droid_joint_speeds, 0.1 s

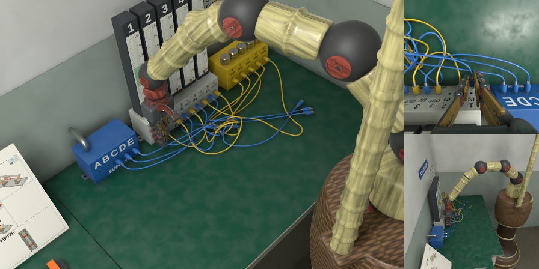R joints -35 51 26 62 -1 37 12, 624 408 58, 5 2 -100, -40 92 0, 12. Torso joints 330. Base. Camera -396 584 1186, 64 -20 -74, -36 -93 -6

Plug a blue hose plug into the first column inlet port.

[0.04, 0.07, -0.04, -0.08, 0.04, 0.03, -0.11, 1.00, 0.000, 0.000, 0.000, 0.00]
